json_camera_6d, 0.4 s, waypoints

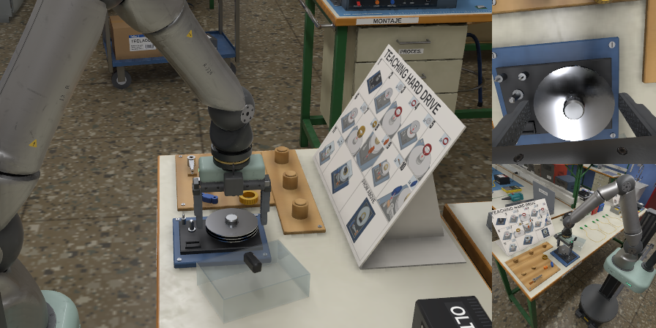R -26 99 1264, -1 86 51, 99 -5 10, 105. Camera 712, 0 -89 -46
{"arm": {"position": [-0.026, 0.099, 1.264], "rotation": [-0.109, -0.505, 0.856, 0.994, -0.048, 0.098], "gripper": 0.105}}

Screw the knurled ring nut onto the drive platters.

{"arm": {"position": [-0.025, 0.083, 1.257], "rotation": [-0.126, -0.504, 0.854, 0.992, -0.056, 0.114], "gripper": 0.065}}
